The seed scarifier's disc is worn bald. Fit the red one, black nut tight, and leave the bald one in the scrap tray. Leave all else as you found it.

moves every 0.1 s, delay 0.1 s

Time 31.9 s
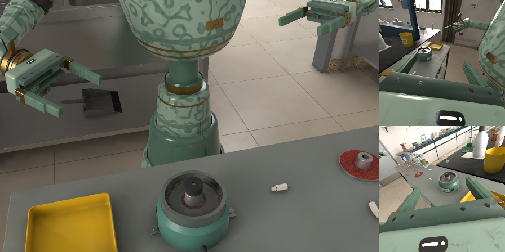C538 R447599400589521459458503409110e397584495 L562589457417514446448515584110e608579559

hold
B501500495
B502500482
B504499465
B505498449
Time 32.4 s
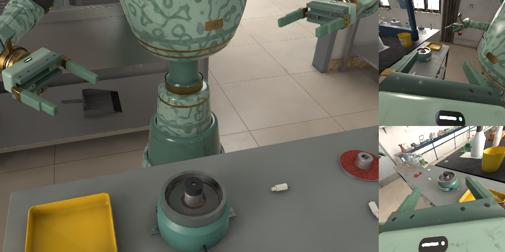C538 R441599402587521455453503412110e396584499 L559589453415514450452515586110e610579552

B507498438
B507499432
B508499432
B507498437
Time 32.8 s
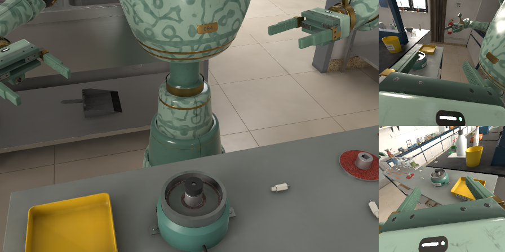C538 R422599411577521439437503422110e396584515 L547589439407514467469515594110e616579527

B506498448
B504499462
B502500479
R501499501
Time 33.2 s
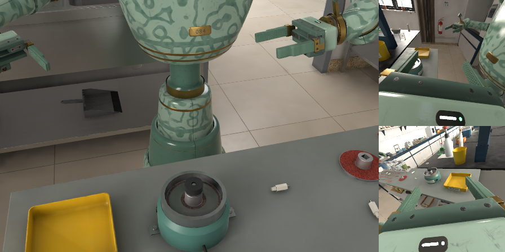C538 R410599419569521431429503430110e397584525 L538589431403514479481515597110e617579510

hold
hold
hold
L500500500
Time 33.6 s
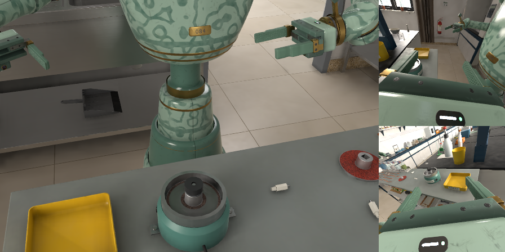C538 R410599419569521431429503430110e397584525 L538589431403514478481515597110e617579511

R500499500e499502500 L500503500e499504500
Re499506501 L500508500e499510500
R500499500e498509501 L500513500e500515500
Re498511501 L500515500e500517500
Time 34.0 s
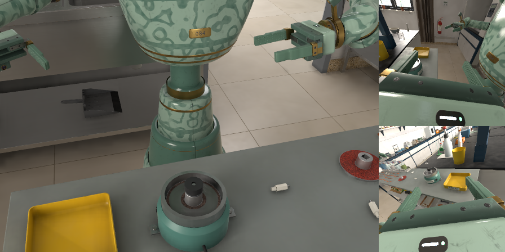C538 R410599419569521431429503430110e396586525 L538592431403514478481515597110e617582511

Re498512501 L500516500e500518500
Re498511501 L500514500e500516500
R500500500e498509501 L500511501e500513500
Re499505500 L500506501e500508501
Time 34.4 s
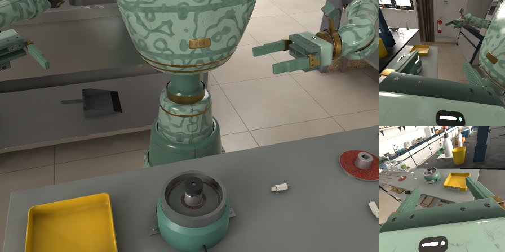C538 R410599419569521431429503430110e396591525 L538598431403514478481515597110e617589511

hold
hold
hold
hold
R500500500516505484500
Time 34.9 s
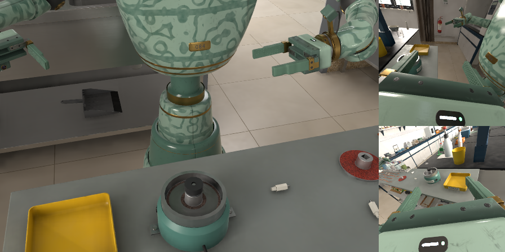C538 R410599419569521431429503430110e395591525 L538599431403514478481515597110e617590511

R500500501532510468500
R500500501538512461500
R500500500539512461500
R500500500539513461500
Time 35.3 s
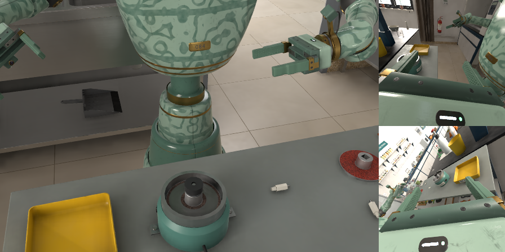C538 R410599419569521431439568459110e393588526 L538599431403514479481515597110e617590511

R500500500539513461500
R500499500539512461500
R502500499537512464460
R510503495526508480460
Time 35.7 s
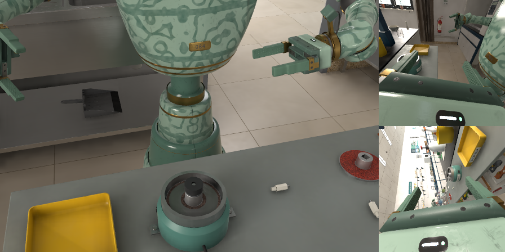C538 R411599418569522431485598515108e390584527 L538599431403514479481515597110e617590511

R521504489515503497460
R532506483511499508475e479490482
R539508480511498513500e477494472
R543508478511498514500e472492460
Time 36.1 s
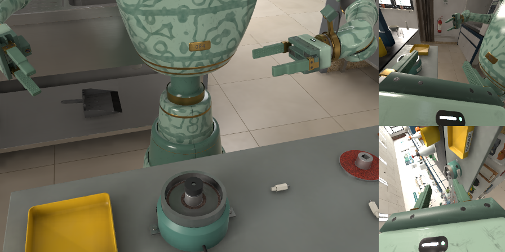C538 R423602412566539436480592535052e382581519 L538599431403514478481515597110e617590511

R543508477511499514500e469488447
R544508477512499514500e470487433
R542507478512499514500e477487423
R536506480510499513500
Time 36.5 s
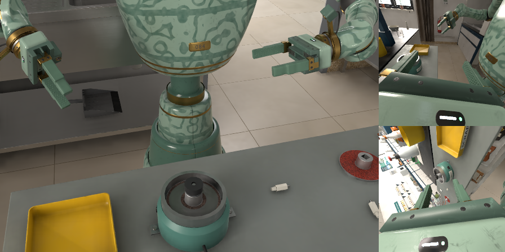C538 R442606403558561446463579549052e370576493 L538599431403514478481515597110e617590511

R530505483509499511500
R527505485508499510500
R523504486507500509500e509494444
R521504486507500509500e517508454
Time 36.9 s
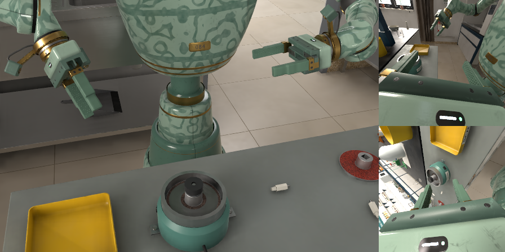C538 R454608396548575454451566557052e370570466 L538599431403514478481515597110e617590511

R522504487507499508500
R526504486508499509500
R533506483510499511500
R539505479511498512500
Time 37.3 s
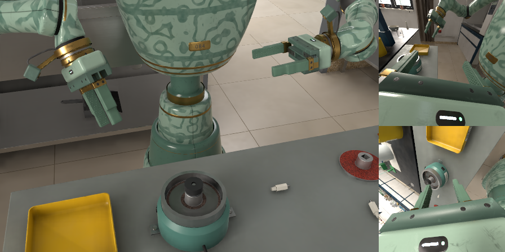C538 R465610390538586465443552564052e384579447 L538599432403514479481515597110e617590511

R543505478512498513500e555498439
R543504479512498514500e555481441
R541504479511498514500e556471447
R540504479511499513500e559466454
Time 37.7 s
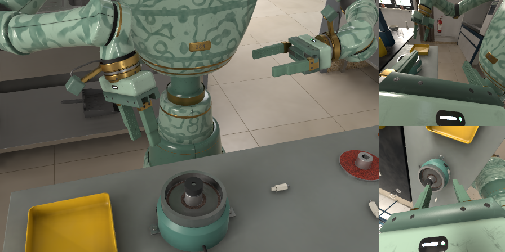C538 R483613381521596482432527568052e408573422 L538599431403514478481515597110e617590511

R540504479512499513500e564467462
R537502479511499512500e566473473
R530501484508499510500
R521501490505499507500
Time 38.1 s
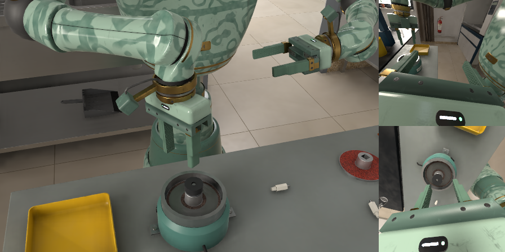C538 R499615372503600498429503570052e434562410 L538599431403514478481515597110e617590511

R509501496
R502500499
hold
R500500500
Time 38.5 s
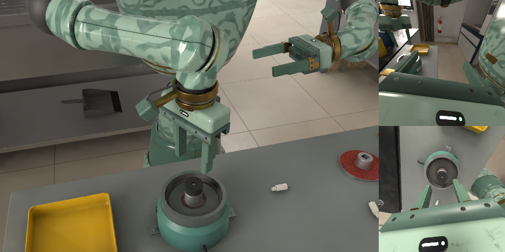C538 R501615371500600500428500570052e439560410 L538599431403514479481515597110e617590511

R500500500500500500500
hold
hold
hold
hold
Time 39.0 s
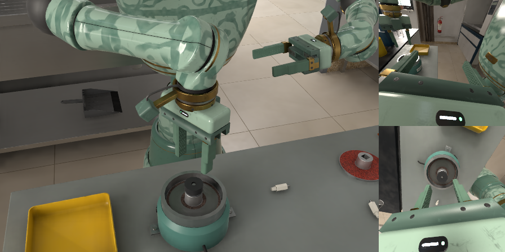C538 R501615371500600500428500570052e439560410 L538599431403514479481515597110e617590511

R501509501
R501519502e501505501
R501528502
R500531501500500499500
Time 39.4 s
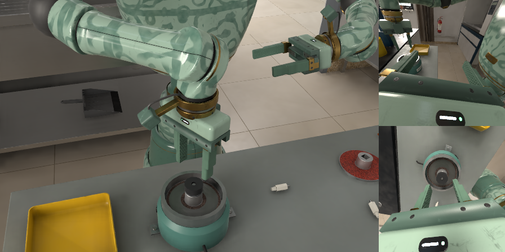C538 R501622371500600500428500569052e440563410 L538599431403514479481515597110e617590511

R501530502
R501523501
R500515501
R499510501
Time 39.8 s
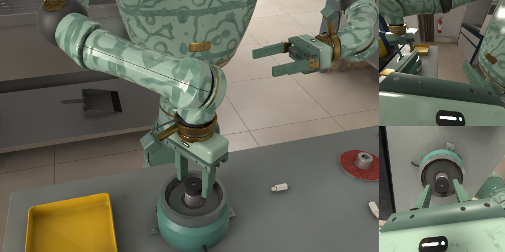C538 R502632372501600500428500570052e442568412 L538599431403514479481515597110e617590511

R500505500
hold
hold
hold
hold
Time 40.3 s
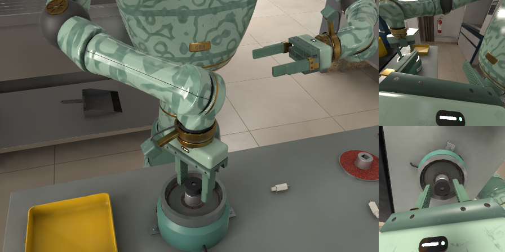C538 R502634372501600500428501570052e442569412 L538599431403514479481515597110e617590511

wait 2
R500500501500500500460
R499500501500500500460
R499500501500500500460
R500499500500500500490
R500498500500496500490
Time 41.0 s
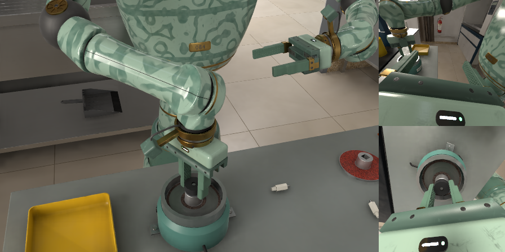C538 R502634372501600500428500570034e442569412 L538599431403514478481515597110e617590511

R500496500500489500490
R501495499500476500500
R501494499500461500500
R501494499499450500500
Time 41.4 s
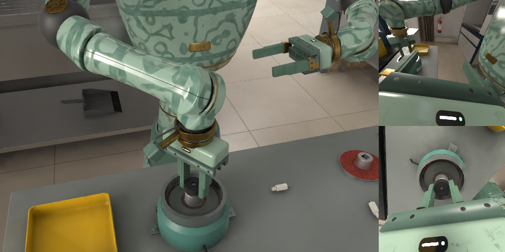C538 R502634372501600500413500550034e442567412 L538599431403514479481515597110e617590511

R501494499499447500500
R501495499499446500500
R501495499499446500500
R501495499499446500500
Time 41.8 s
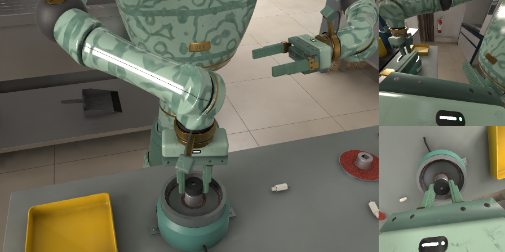C538 R501634372500600500403500476033e442563410 L538599431403514479481515597110e617590511

R502495499500446499500
R502495499500446499500
R502495499500446499500
R502495499500446499500
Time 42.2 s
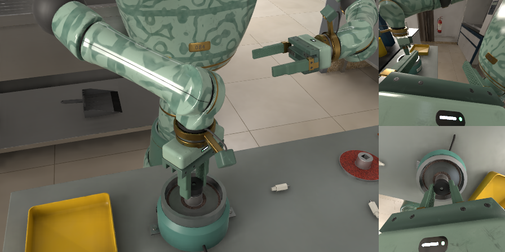C538 R501634372500600500448500414033e442560410 L538599431403514479481515597110e617590511

R502495500500446499500
R503495500500445499500
R503495500500446500500e501495500
R503495500500446500500
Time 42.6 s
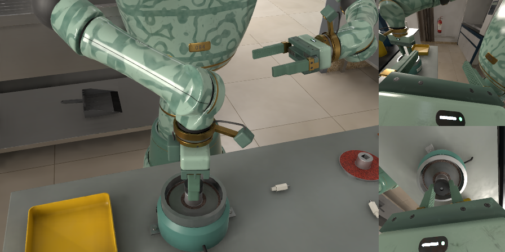C538 R501634372500600500523500403033e442557409 L538599431403514479481515597110e617590511

R503495501500446499500
R502495501500446499500
R502495501500446500500
R502495501500446500500
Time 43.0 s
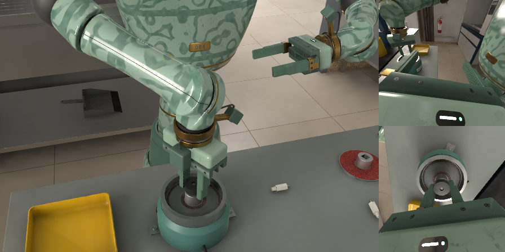C538 R501634371500600500585500447033e443555408 L538599431403514479481515597110e617590511

R502495501500446500500
R502495501500458500500
R502495501500479500500
R501495501500494500500
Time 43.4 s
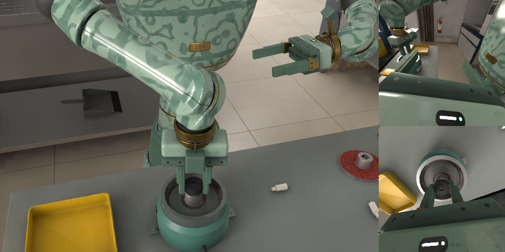C538 R502634371501600500599499510033e444553408 L538599431403514479481515597110e617590511

hold
hold
R501495501500500500512
hold
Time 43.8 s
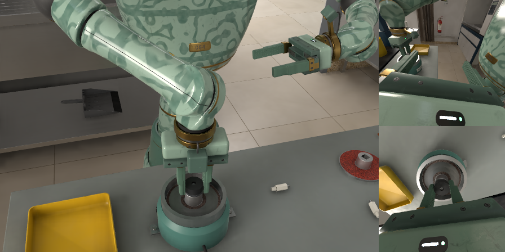C538 R502634371501600500599499513033e444553408 L538599431403514479481515597110e617590511

hold
hold
R499502500500504500500
R499504500500511500500
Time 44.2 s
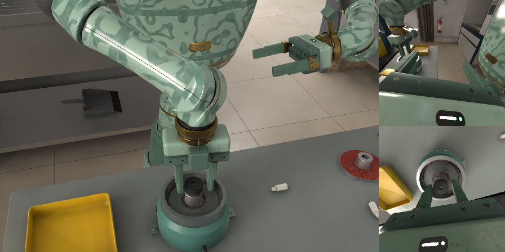C538 R502632372501600500599499511045e444553408 L538599431403514478481515597110e617590511

R499503500500525500500
R500501501500541500500
R500500501500552500500
R500500500500557500500
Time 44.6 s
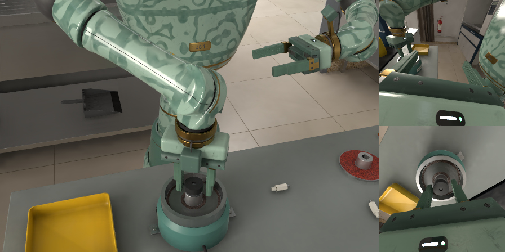C538 R502633372501600500591499459045e444555408 L538599431403514479481515597110e617590511

R499500500500557500500
R500500501500557500500
R500500501500557500500e498509502
R500499500500556500500
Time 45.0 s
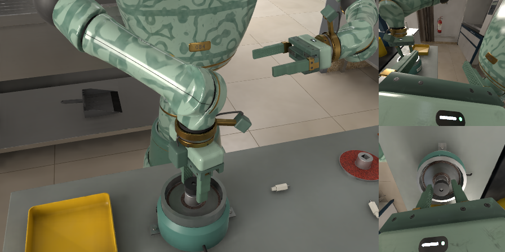C538 R502633372500600500531500405045e443557409 L538599431403514479481515597110e617590511

R499500500500556500500
R500500500499557500500
R500500501499557500500
R500499501500556500500
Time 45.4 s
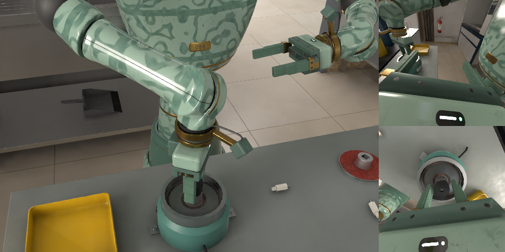C538 R502634372500600500451500413045e443560410 L538599431403514479481515597110e617590511

R500499500500557500500
R500500500500556500500
R500500501500556500500e498511504
R500499500499556500500
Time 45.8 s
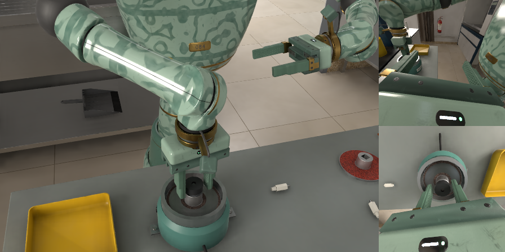C538 R502633371501600500403501477045e442564411 L538599431403514479481515597110e617590511

R499500501499556500500
R500500500500557500500
R500500500500557500500
R500499500500557500500
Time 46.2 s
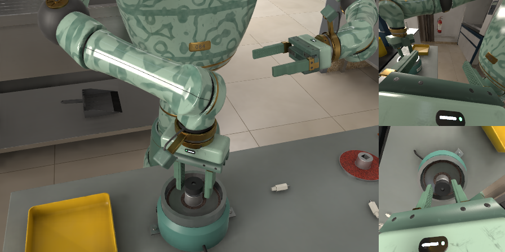C538 R502634371501600500417501556045e442567412 L538599431403514479481515597110e617590511

R500499501500556500500
R500499501500556500500e500504501
R500500501500557500500e500500500
R500500500500557500500e500498500
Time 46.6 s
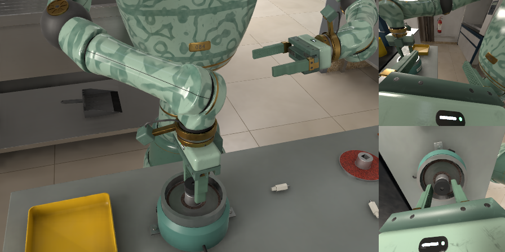C538 R502633372501600500485500599045e442569413 L538599431403514479481515597110e617590511

R500499500500556500500
R500500500500556500500e500504502
R500500501500545500500
R499499500500523500500
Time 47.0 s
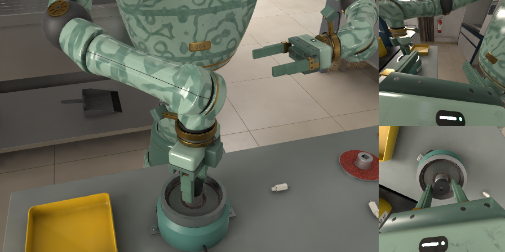C538 R502634371501600500557500582045e442570413 L538599431403514479481515597110e617590511

hold
hold
R500500501500499500460
R500500501500500500460
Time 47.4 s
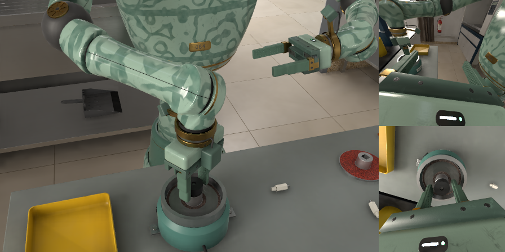C538 R502633371501600500561500579034e442570413 L538599431403514479481515597110e617590511

R500500501500500500466
hold
R500499500500496500500
R500497500500489500500
R500496500500475500500
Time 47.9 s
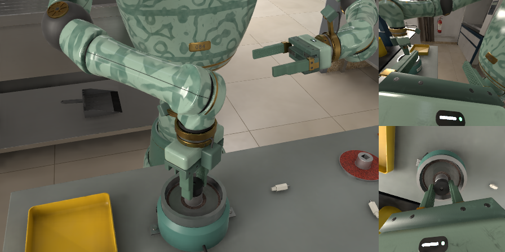C538 R502633371501600500558500581033e442570413 L538599431403514479481515597110e617590511

R500496500500459500500
R500495500500448500500
R500496500500444500500
R500496500500444500500
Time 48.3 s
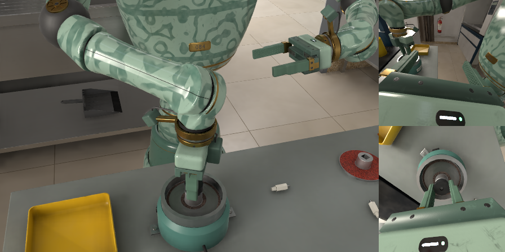C538 R502633372501600500500500600033e442567412 L538599431403514479481515597110e617590511

R500496499500444500500
R500496499500443500500
R500496499499443500500
R500496498499444500500
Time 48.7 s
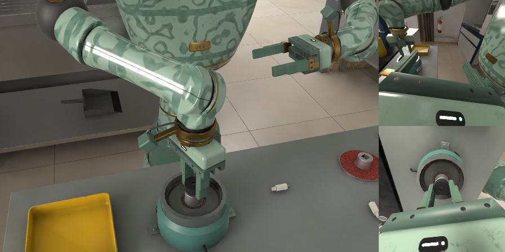C538 R502633372501600500427500568033e442563410 L538599431403514479481515597110e617590511

R500496498499443500500
R500496498499443500500
R501496498499444500500
R501496498499444500500
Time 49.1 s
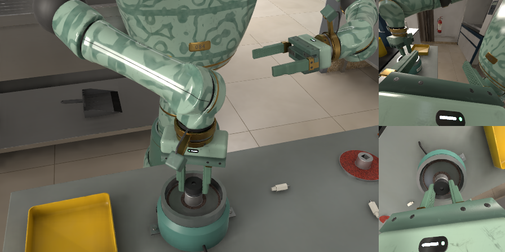C538 R501633372500600500400500493033e442559409 L538599431403514479481515597110e617590511

R501496498499443500500
R502496498500443499500
R502496498500443499500
R502496498499443499500
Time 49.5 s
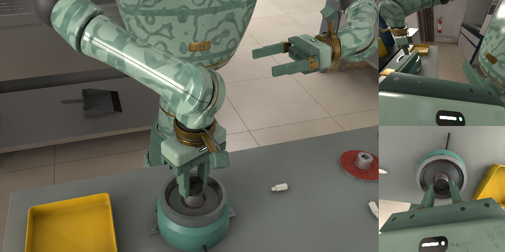C538 R501633372500600500438500422033e443556409 L538599431403514479481515597110e617590511

R502496498499443500500
R502496499500443500500
R502496499500444499500
R503496499500443499500
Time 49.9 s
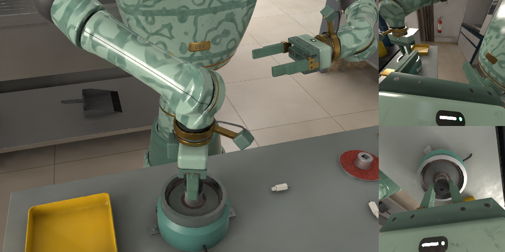C538 R501633372500600500515500401033e443554408 L538599431403514479481515597110e617590511

R502496500500443500500
R502496500500443500500
R502496500500443500500
R502496500500443500500
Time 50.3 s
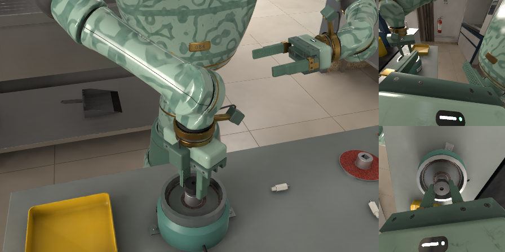C538 R501633371500600500583500444033e444551408 L538599431403514479481515597110e617590511

R502496500500443500500
R502496500500455500500
R501496500500477500500
hold
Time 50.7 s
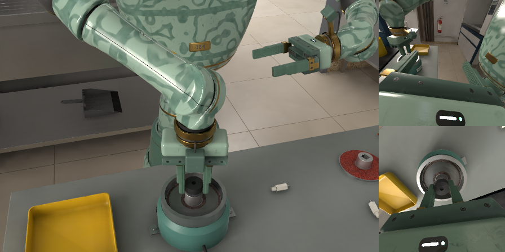C538 R502633371500600500599500511033e445550408 L538599431403514479481515597110e617590511

hold
R501496501500500500513
hold
hold
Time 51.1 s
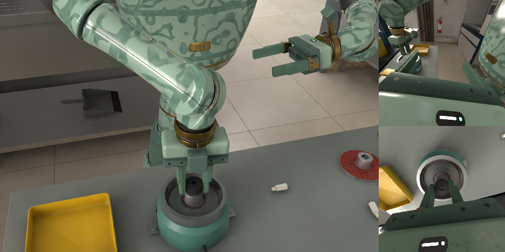C538 R502633371501600500599499512046e445550408 L538599431403514479481515597110e617590511

R500500501500500500500
R499501500500501500500
R499502500500507500500
R499503501500517500500
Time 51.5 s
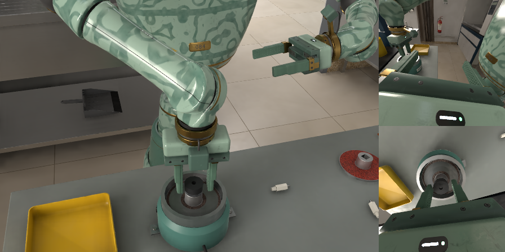C538 R502632371501600500599499511046e445550408 L538599431403514478481515597110e617590511

R500502501500533500500e498508501
R500500500500548500500
R499500500500555500500
R499500500500556500500
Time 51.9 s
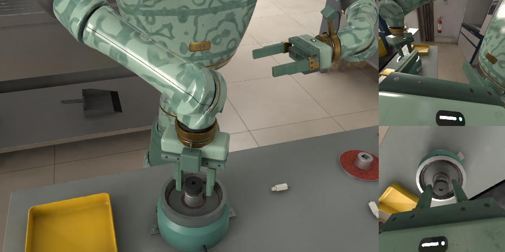C538 R502633371500600500591500459046e444553408 L538599431403514479481515597110e617590511

R500500500500557500500
R500499500500557500500
R500499501500557500500
R500500501500556500500
